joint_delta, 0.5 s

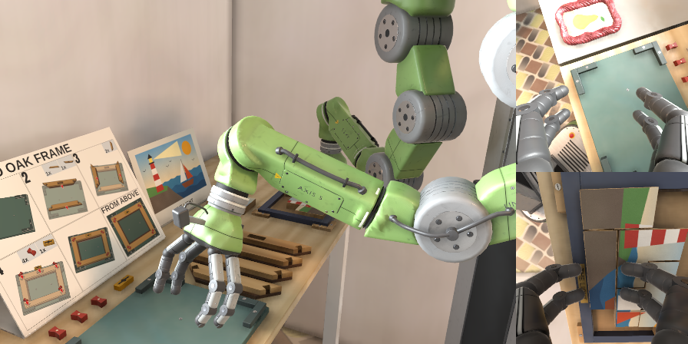R joints 76 -30 49 90 127 139 79, 156 -493 26, 0 0 -100, 88 -48 0, 46, tips 18 -31 131, 18 31 131, -18 31 131, -18 -31 131. L joints -23 -34 83 59 116 117 -71, 501 132 133, 36 31 -88, 64 -77 0, 91, tips 18 54 147, 18 -53 147, -18 -54 147, -18 54 147. Torso joints 704. Base. Camera 448 763 570, -7 -94 -34, -100 7 2

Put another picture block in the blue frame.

R501494516499487517487501t500499500i500500500m500501500r500500500 L500500500500500500500501t500499500i500500500m500500500r500500500 B500500500
